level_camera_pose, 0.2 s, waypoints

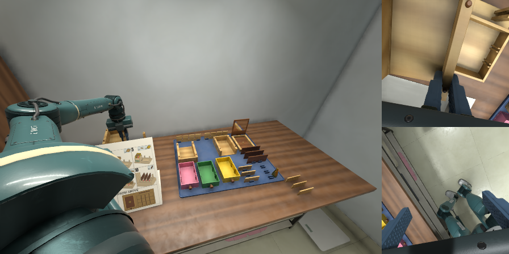R 432 206 -7, 0 100 -1, 0 -1 -100, 110. L -353 464 580, 0 100 -1, 94 0 34, 11. Base. Head 40 34. Camera 624, 0 56 83, 100 0 0
R608551248500600499500499400110 L412616395500600499594500534011 B500500500 E500500

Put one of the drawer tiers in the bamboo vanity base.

R608551248500600499501499400110 L412616395499600500594500534000 B452531479
